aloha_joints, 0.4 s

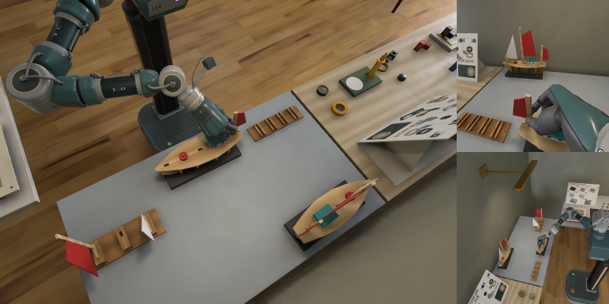R joints 73 51 -82 119 40 -52 101, 546 -15 146, 10 60 -79, 99 -13 2, 0, tips 16 39 124, 16 54 125, 6 45 63, -10 43 56, -22 42 51. Torso joints 637. Base. Camera 874 -294 825, -34 29 -89, 55 83 6
[1.267, 0.886, -1.431, 2.083, 0.705, -0.903, 1.767, 0.00, 0.016, 0.039, 0.124, 0.016, 0.054, 0.125, 0.006, 0.045, 0.063, -0.010, 0.043, 0.056, -0.022, 0.042, 0.051, 0.637, 0.000, 0.000, 0.000]

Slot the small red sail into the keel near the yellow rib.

[1.250, 0.884, -1.435, 2.078, 0.685, -0.896, 1.771, 0.00, 0.017, 0.050, 0.120, 0.018, 0.043, 0.121, 0.006, 0.045, 0.063, -0.010, 0.044, 0.056, -0.021, 0.041, 0.052, 0.637, 0.000, 0.000, 0.000]
